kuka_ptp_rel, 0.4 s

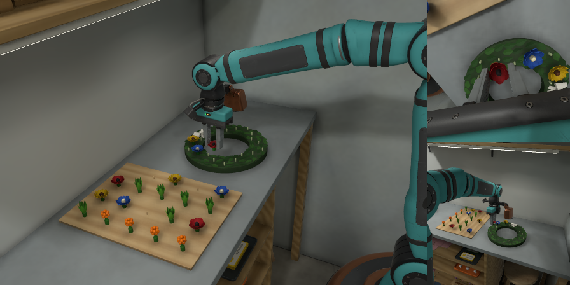R joints -9 3 105 0 72 96, 670 103 87, 0 1 -100, 100 6 0, 31. Camera 36 915 692, 53 -68 -51, -80 -60 -4

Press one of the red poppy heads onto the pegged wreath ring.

PTP_REL {A1 -0.14, A2 0.63, A3 1.43, A4 0.01, A5 -2.05, A6 0.13}
GRIP(30.9)
